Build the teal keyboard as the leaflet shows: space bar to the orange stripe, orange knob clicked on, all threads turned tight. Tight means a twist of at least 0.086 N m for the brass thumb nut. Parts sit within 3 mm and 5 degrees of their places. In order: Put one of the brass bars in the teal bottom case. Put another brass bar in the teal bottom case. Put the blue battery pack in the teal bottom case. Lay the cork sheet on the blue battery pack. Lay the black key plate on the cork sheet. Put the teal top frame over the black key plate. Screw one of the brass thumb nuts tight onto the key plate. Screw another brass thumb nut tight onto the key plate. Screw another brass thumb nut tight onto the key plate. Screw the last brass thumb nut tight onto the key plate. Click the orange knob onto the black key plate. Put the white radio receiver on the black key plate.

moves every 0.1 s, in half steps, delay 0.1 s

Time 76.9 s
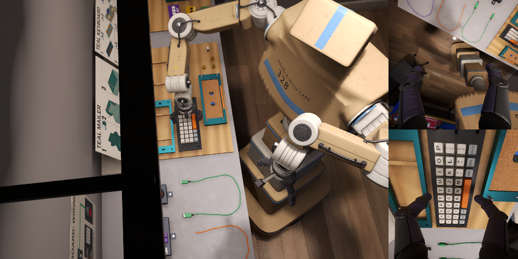C565 R477894442500600500600500510088t500447646i500552647e480795488 L549790339500600500445500583126t500575646i500426647e602720327

R503508502
R502508501
R503506499
R503506499
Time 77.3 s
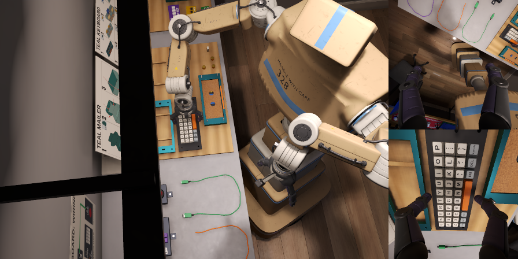C565 R477896442500600500600500510088t500447646i500552647e480796487 L549790339500600500445500583126t500575646i500426647e602720327

R503508499
hold
R502500501
hold
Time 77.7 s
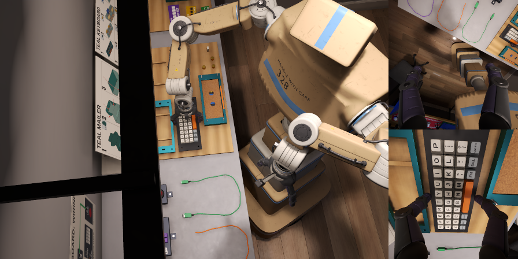C565 R477898442500600500600500510088t500447646i500552647e481797487 L549790339500600500445500583126t500575646i500426647e602720327

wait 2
Rt500506500i500496500
hold
Ri500496500
Ri500496500
Ri500496500
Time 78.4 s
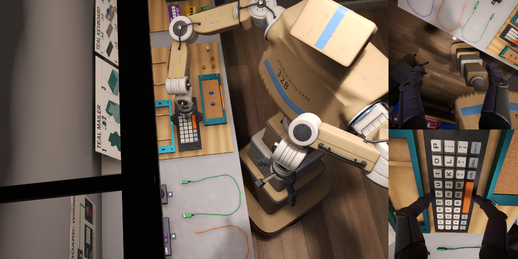C565 R477898442500600500600500510079t500453646i500548647e481797487 L549790339500600500445500583126t500575646i500426647e602720327

Rt500496500i500496500
Ri500495500
Ri500495500
Ri500495500
Rt500505500
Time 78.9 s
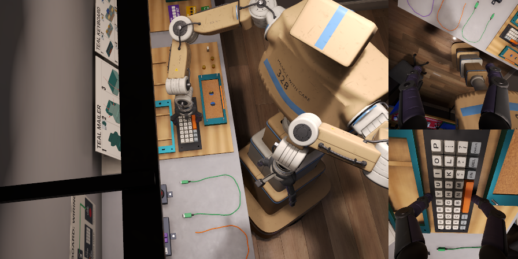C565 R477898442500600500600500510078t500450646i500544647e481797487 L549790339500600500445500583126t500575646i500426647e602720327

Rt500513499i500486498
Rt500520498i500475495
Rt500522497i500470493
hold
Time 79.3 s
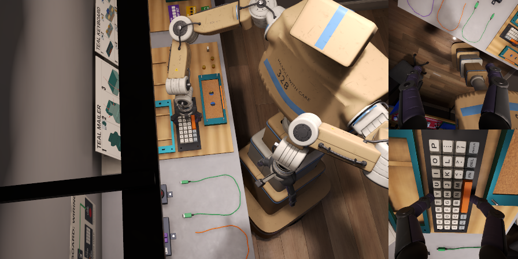C565 R477898442500600500600500510067t500456646i500539646e481797487 L549790339500600500445500583126t500575646i500426647e602720327

Rt500524496i500467491
Rt500524496
hold
Ri500466491
hold
R503490499
R503476499
R502456501
R503438502
